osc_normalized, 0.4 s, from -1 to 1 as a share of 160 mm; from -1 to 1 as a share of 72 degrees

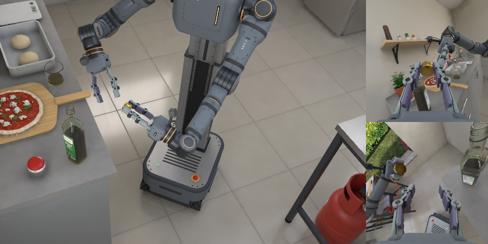R 555 -203 263, 54 57 -62, 26 -81 -52, 60. L 597 -97 288, -9 -94 32, -97 1 -24, 31. Camera 1473 291 1337, -64 -15 -75, -33 94 10

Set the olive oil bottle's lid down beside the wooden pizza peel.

[-0.160, 0.118, 0.258, 0.111, 0.087, 0.150, -0.13, -0.240, -0.048, -0.039, -0.158, -0.108, -0.045, 1.00]
